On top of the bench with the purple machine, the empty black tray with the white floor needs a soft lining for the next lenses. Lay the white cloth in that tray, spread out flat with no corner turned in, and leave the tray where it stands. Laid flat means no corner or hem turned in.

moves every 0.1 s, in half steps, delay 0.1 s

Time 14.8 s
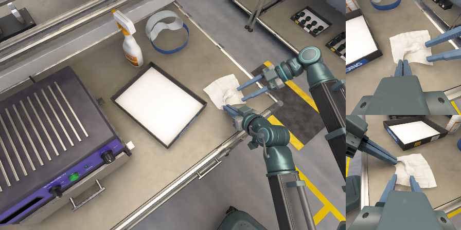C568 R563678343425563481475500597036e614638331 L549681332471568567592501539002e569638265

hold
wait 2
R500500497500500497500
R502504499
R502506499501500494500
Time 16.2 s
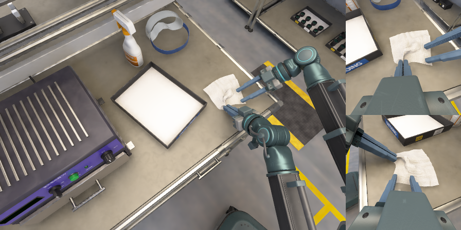C568 R563681343430569481475500597036e612638331 L549681332471568567592501539002e569638265

hold
R500500497
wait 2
R502502499500500497500
hold
R500504497502500496500
hold
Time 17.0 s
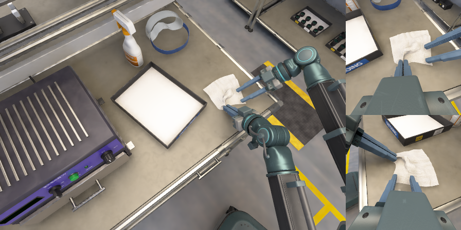C568 R563681343429568481475500597036e612638331 L549681332471568567592501539002e569638265

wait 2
R499502498499500498496
R499500498499500498490
R499500498499500498490
R499500498502500499490
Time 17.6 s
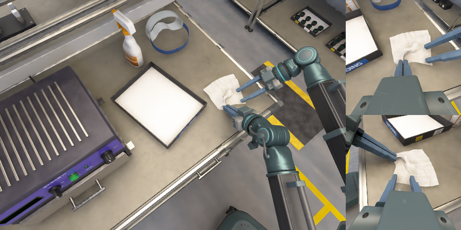C568 R563681343429568481475500597036e612638331 L549681332471568567592501539002e569638265

hold
hold
R499500498499500498503
R499500498499500498497
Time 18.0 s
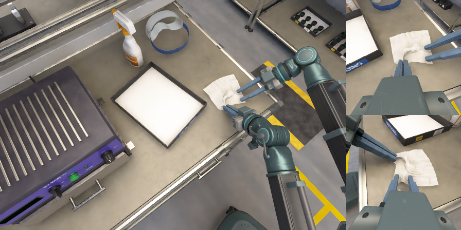C568 R563681343429568482475500597029e612638331 L549681332471568567592501539002e569638265

hold
hold
R499500498502500499493
R499500498502500499504
hold
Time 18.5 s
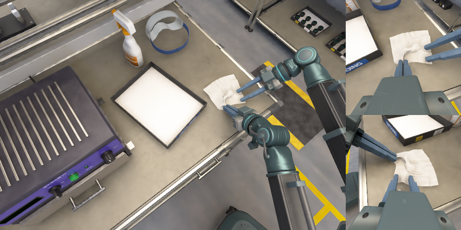C568 R563681343429568481475500597023e612638331 L549681332471568567592501539002e569638265

R499500498500500497494
R498500497
R498500497500500497493
R498500497499500498504
hold
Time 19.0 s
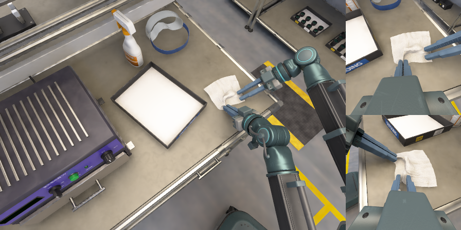C568 R563681343429568481475500597016e612638330 L549681332471568567592501539002e569638265

hold
R499500498502500499492
R498500497502500499492
R496500495502500499492
R495500494
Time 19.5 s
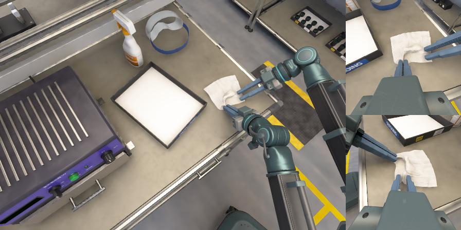C568 R563681343429568481475500597017e612638330 L549681332471568567592501539002e569638265

R494500495
R494500495
hold
R498500497499500498493
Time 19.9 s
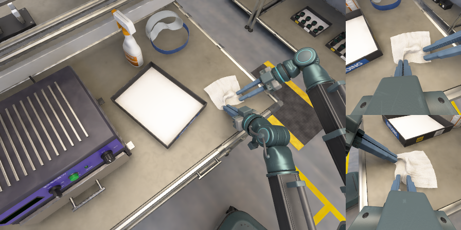C568 R562681342429568481474500597013e611638330 L549681332471568567592501539002e569638265

hold
hold
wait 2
R499496498 L500494500
R499482498e498482497 L500480500e500482500
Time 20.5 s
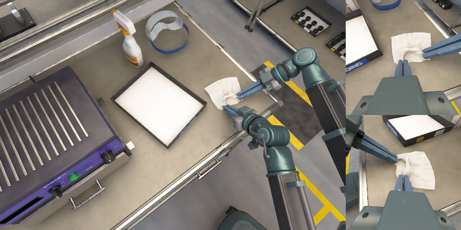C568 R562681342429568481474500597004e611638330 L549681332471568567592501539002e569638265

R499464498502500499495e499466498 L499462498e500466500
R499452496e499456498 L499452496e500456500
R502458496e502462499 L500456497e500462500
R500474497e500478500 L500472497e500478500
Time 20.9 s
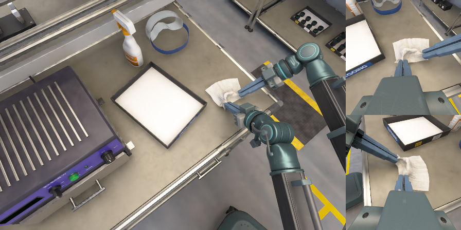C568 R561674342430569481474500597003e611632329 L549674332471568567592501539002e569632265

hold
L500496497
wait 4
R502490499498500504500 L500492497504500502500
R502482499498500507500 L500484497507500502500
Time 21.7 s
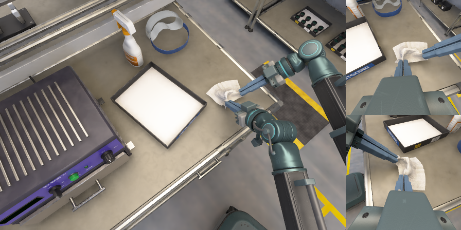C568 R561673342430569481474500597002e610629329 L549672332471568567592501539002e569629265

R503472498497500515500 L502474496514500505500
R503462498495500519500 L499464496519500508500
R502450499492500526500 L498450494524500512500
R497440500493500531500 L494442495528498514500
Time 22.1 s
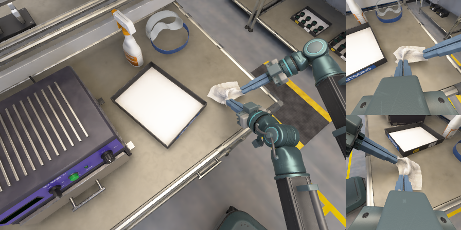C568 R562667342423560479474501597002e615629331 L549667332468559574592501539002e571629260

R487434503493500533500 L483436498530498512500
R472432506492500532500 L470436500530496512500
R450438511492500529500 L451440502527494512500
R433446514494500525500 L436446506523492510500
